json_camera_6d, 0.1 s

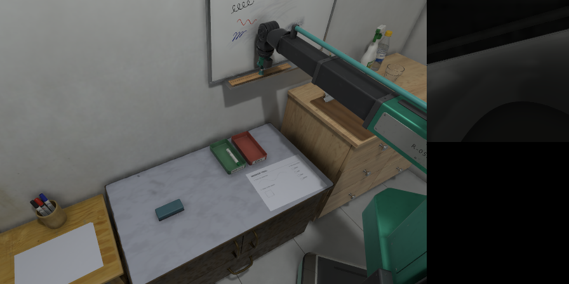R 208 -296 1154, -2 65 76, 89 -34 31, 0. Camera 1521, -2 -70 -71
{"arm": {"position": [0.208, -0.296, 1.154], "rotation": [-0.462, -0.679, 0.571, 0.887, -0.340, 0.313], "gripper": 0.000}}

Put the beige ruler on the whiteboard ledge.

{"arm": {"position": [0.208, -0.293, 1.158], "rotation": [-0.461, -0.680, 0.570, 0.887, -0.340, 0.313], "gripper": 0.000}}
